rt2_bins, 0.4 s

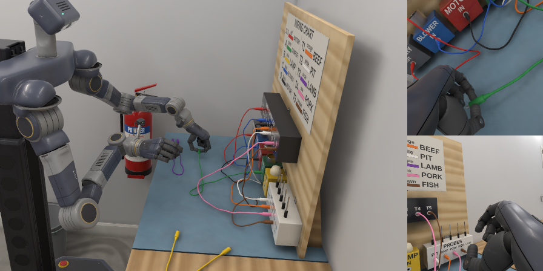R 490 -75 194, 93 2 -37, 28 -67 68, 11, tips 18 29 107, 18 66 108, 6 43 75, -10 40 66, -21 39 60. L 545 274 27, 0 0 -100, -100 -1 0, 0, tips 18 -36 105, 19 -57 107, 7 -45 63, -10 -41 56, -22 -41 51. Base. Camera 560 -1211 786, 0 91 -41, 100 3 7

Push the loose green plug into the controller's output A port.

0 128 128 128 128 128 128 227 128 128 128 128 128 128 128 128 128 128 128 128 128 128 128 133 84 166 128 129 75 255 128 128 128 128 128 128 128 128 128 128 127 128 127 127 127 128 128 128
